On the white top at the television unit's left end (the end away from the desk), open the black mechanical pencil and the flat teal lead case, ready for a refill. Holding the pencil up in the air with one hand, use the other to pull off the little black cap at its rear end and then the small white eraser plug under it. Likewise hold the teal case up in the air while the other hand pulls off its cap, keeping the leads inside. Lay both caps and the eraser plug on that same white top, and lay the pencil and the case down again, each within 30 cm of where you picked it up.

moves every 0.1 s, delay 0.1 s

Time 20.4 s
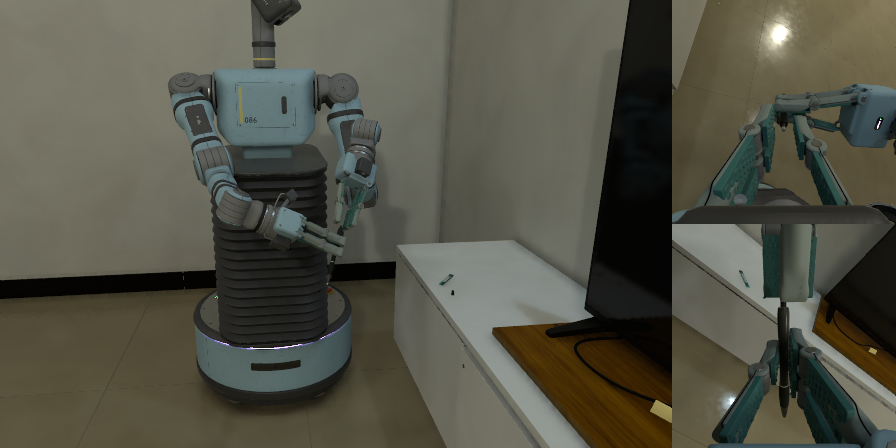C517 R497594517589543518541448425009e423557561 L502580527477574437415454476020e514584602

hold
hold
hold
L501497502
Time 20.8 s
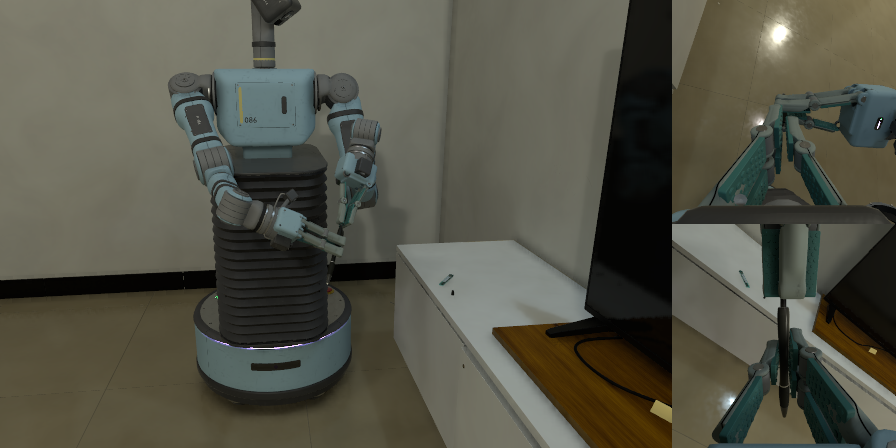C517 R497594517589543518541448425009e423557561 L502580527477574437415454476003e514584602

L501495504
L502494504
L501495504
L501497503
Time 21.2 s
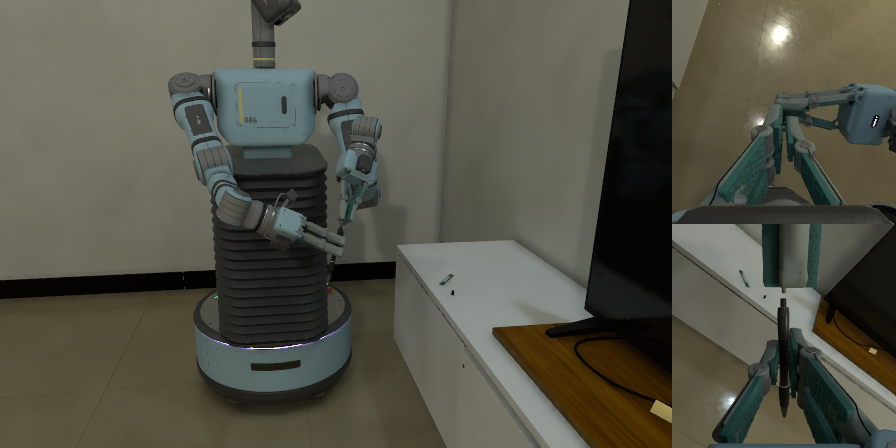C517 R497594517589543518541448425009e423557561 L502579528477574437415454476003e515583602

hold
hold
hold
L506496506501500499500
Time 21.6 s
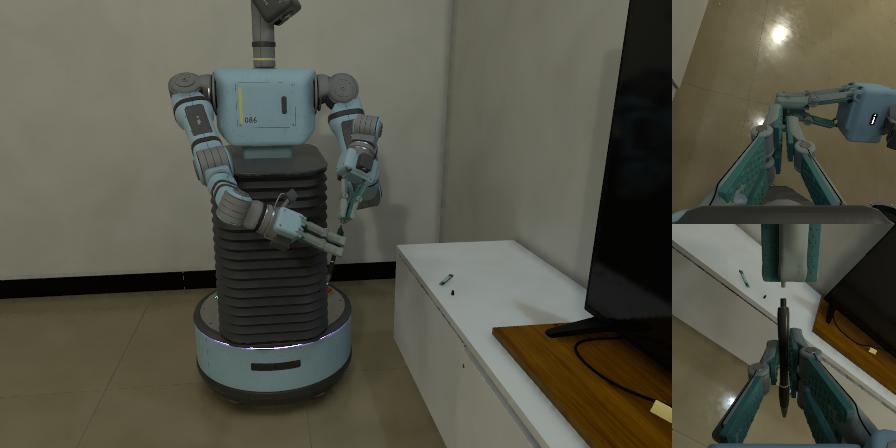C517 R497594517588543518541448425009e423557561 L503578529477574437415454476003e516583602

L515494512503500499500
L527505511507500497500
L536520506510501496500
L543529503512502495500
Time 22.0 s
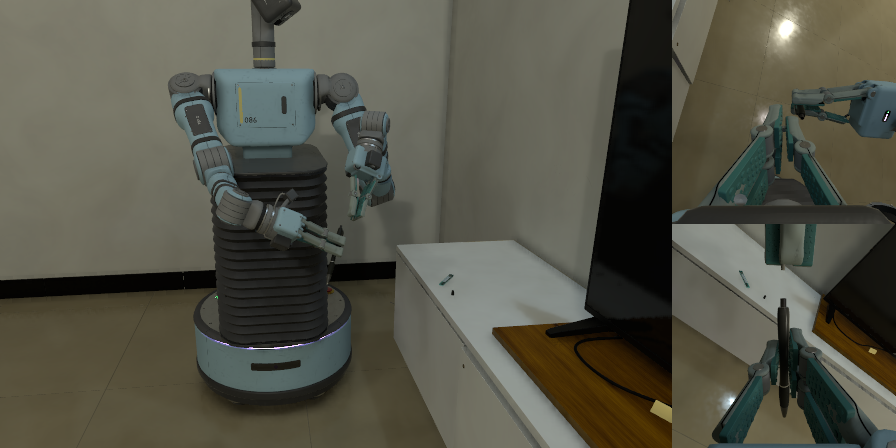C517 R496594517589543518540448425009e423557561 L510579532479579442413458473003e526581603

R500500500503501501500 L545531503513501495500
R500499500517508504500 L547532504513500494500
R500499500533516507500 L546531504513500493500
R500500500542520508500 L547532503513501493500
